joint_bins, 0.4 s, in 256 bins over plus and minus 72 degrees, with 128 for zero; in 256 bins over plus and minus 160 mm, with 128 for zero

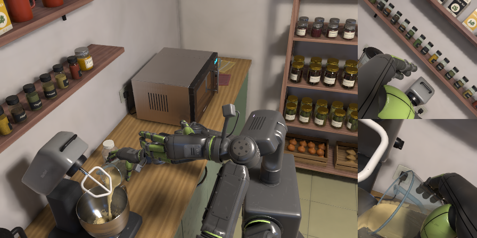R joints 83 27 -68 104 22 -96 83, 606 -95 253, 50 3 -86, 82 -33 47, 91, tips 15 -8 124, 21 98 126, 4 97 126, -13 96 122, -28 95 107. L joints 141 47 -53 111 -101 98 -44, 320 146 659, 66 -74 -17, -75 -66 -6, 96, tips 15 12 123, 21 -106 124, 4 -106 125, -13 -107 122, -28 -104 102. Torso joints 441. Camera 118 803 1165, 19 -80 -57, -98 -19 -6

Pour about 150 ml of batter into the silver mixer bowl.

128 128 128 128 128 128 128 202 128 128 128 128 128 128 128 128 128 128 128 128 128 128 128 128 128 128 128 128 128 128 255 128 128 128 128 128 128 128 128 128 128 128 128 128 128 128 128
